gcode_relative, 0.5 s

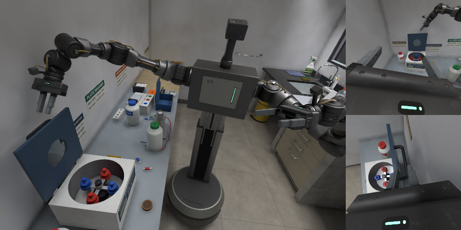R 653 -663 528, 64 4 -77, 20 -97 12, 23. L 549 158 642, 41 -91 -7, -87 -37 -32, 110. Base. Camera 1085 -25 940, -81 -20 -56, -29 96 7

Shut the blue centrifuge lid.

T1 G91 G1 X0.8 Y-1.5 Z-2.8
